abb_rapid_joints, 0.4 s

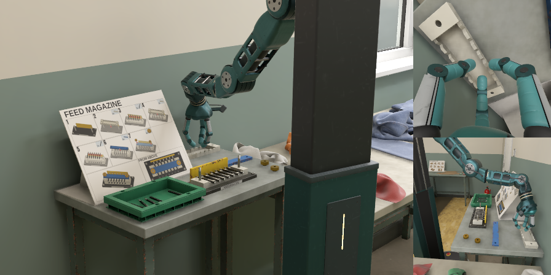R joints -3 37 49 -34 -62 -120, 620 -21 53, 0 0 -100, -69 72 0, 26, tips 0 -21 153, 18 11 152, -18 10 153. Torso joints 836. Base. Camera -1384 1126 707, 83 -49 -27, -51 -86 0
MoveAbsJ [-3.5,36.9,48.7,-33.9,-61.8,-120.3], vmax, fine, tool0;
g_MoveTo 25.6;
Set_thumb [0.0,-21.0,152.5];
Set_index [18.4,10.6,152.3];
Set_middle [-18.2,10.5,152.8];
Set_torso [836.1];
Set_base [0.0,0.0,0.0];

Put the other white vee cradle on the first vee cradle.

MoveAbsJ [-3.4,40.2,35.9,-37.3,-54.0,-113.8], vmax, fine, tool0;
g_MoveTo 25.7;
Set_thumb [0.0,-21.1,152.5];
Set_index [18.6,10.5,152.3];
Set_middle [-18.1,10.8,152.8];
